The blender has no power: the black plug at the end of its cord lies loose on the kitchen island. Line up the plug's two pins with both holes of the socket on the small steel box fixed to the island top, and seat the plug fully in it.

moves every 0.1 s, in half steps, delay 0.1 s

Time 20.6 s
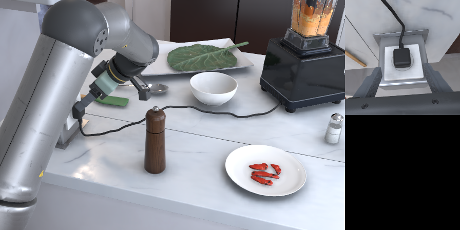C532 R444644501434573519472500404073e460564411

R511422495
R511432498
R509450499
R504468499
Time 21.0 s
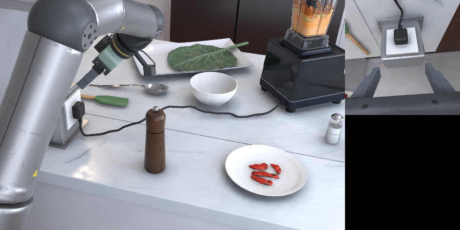C532 R447630500434573519472500404078e457561408

R502486499
R500496500500500500503
hold
hold
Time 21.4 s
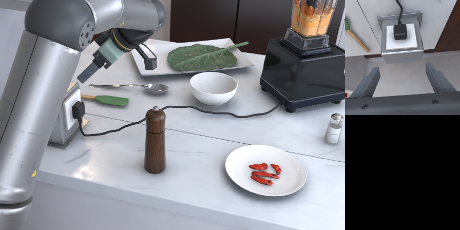C532 R447627500434573519472500404081e456560407

hold
hold
hold
hold
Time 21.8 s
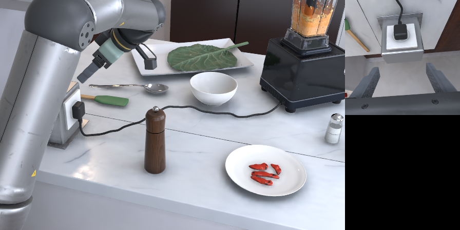C532 R447627500434573519472500404081e456560407

hold
hold
hold
